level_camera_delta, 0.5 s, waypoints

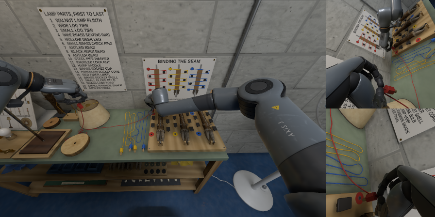R -63 455 561, 20 90 38, -75 -10 65, 0, tips 17 37 108, 24 51 109, 6 44 69, -13 41 62. L -379 290 393, -11 94 32, -82 9 -56, 0, tips 18 -38 107, 24 -52 109, 6 -44 69, -13 -41 61. Base. Head 0 40. Camera 1286, 0 64 77, 100 0 0

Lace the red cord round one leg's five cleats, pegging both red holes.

R500500500t501502499i500498498m500500500r500500500 L488386528522487505501t500499500i500502499m500500499r500500500
